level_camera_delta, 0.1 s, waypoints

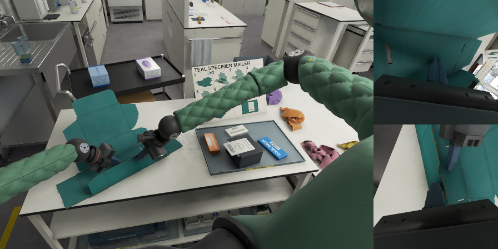R -180 701 654, -62 79 -1, -56 -42 72, 0. L -281 759 680, 51 76 41, 60 -65 46, 0. Base. Camera 774, 1 62 78, 100 -2 0

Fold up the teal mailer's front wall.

R479514527500500500500 L503509497499502501501 B500500499
